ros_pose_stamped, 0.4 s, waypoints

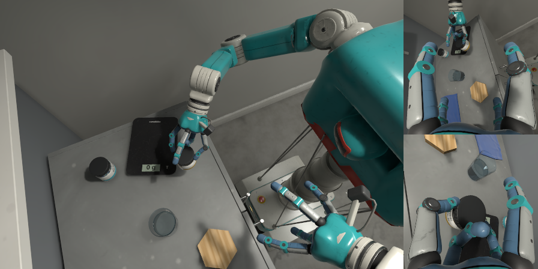R 509 -198 128, 55 52 -66, 69 -73 -1, 55, tips 0 -32 123, 72 0 123, 0 36 125, 17 0 79. L 382 62 284, 28 -74 -61, -94 -33 -3, 126, tips 0 73 123, 73 0 123, 0 -73 123, -73 0 123. Camera 542 60 768, -14 -41 -90, -92 40 -4
right_pose: {position: {x: 0.5095, y: -0.1975, z: 0.1281}, orientation: {x: -0.846, y: -0.334, z: -0.385, w: 0.156}}
right_gripper: {position: 0.0549}
right_thumb: {thumb_x: 0.0000, thumb_y: -0.0321, thumb_z: 0.1226}
right_index: {index_x: 0.0724, index_y: 0.0000, index_z: 0.1233}
right_middle: {middle_x: 0.0000, middle_y: 0.0363, middle_z: 0.1252}
right_ring: {ring_x: 0.0172, ring_y: 0.0000, ring_z: 0.0790}
left_pose: {position: {x: 0.3817, y: 0.0622, z: 0.2842}, orientation: {x: 0.730, y: -0.523, z: 0.366, w: 0.243}}
left_gripper: {position: 0.1261}
left_thumb: {thumb_x: 0.0000, thumb_y: 0.0727, thumb_z: 0.1231}
left_index: {index_x: 0.0728, index_y: 0.0000, index_z: 0.1231}
left_middle: {middle_x: 0.0000, middle_y: -0.0728, middle_z: 0.1231}
left_ring: {ring_x: -0.0728, ring_y: 0.0000, ring_z: 0.1231}

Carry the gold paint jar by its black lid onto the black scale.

right_pose: {position: {x: 0.5699, y: -0.3023, z: 0.1170}, orientation: {x: -0.876, y: -0.247, z: -0.399, w: 0.114}}
right_gripper: {position: 0.0405}
right_thumb: {thumb_x: 0.0000, thumb_y: -0.0227, thumb_z: 0.1199}
right_middle: {middle_x: 0.0000, middle_y: 0.0240, middle_z: 0.1226}
right_ring: {ring_x: 0.0173, ring_y: 0.0000, ring_z: 0.0796}
left_pose: {position: {x: 0.3817, y: 0.0621, z: 0.2842}, orientation: {x: 0.730, y: -0.524, z: 0.366, w: 0.243}}
